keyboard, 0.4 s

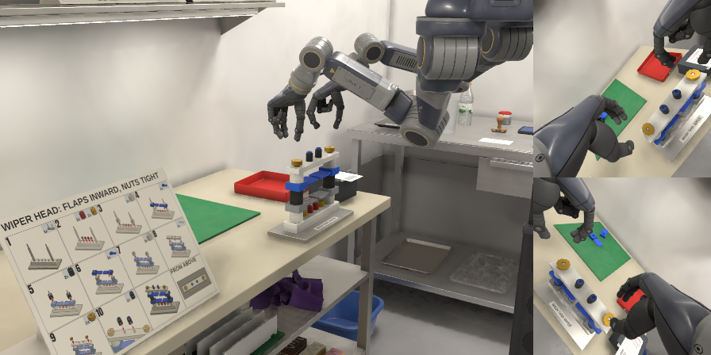R 167 352 1754, 3 100 -2, -96 3 28, 38, tips 15 20 124, 24 73 125, 7 74 125, -10 40 65, -22 39 59. L 60 348 1598, 2 100 -3, 63 -4 -78, 38, tips 15 -20 124, 24 -73 125, 6 -73 125, -10 -40 65, -22 -39 60. Base. Camera 1509, 0 28 96, 100 0 0

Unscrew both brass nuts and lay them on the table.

R> d15 f29 w11 i1 q1 j2 L> d20 f32 w18 i1 e2 j1
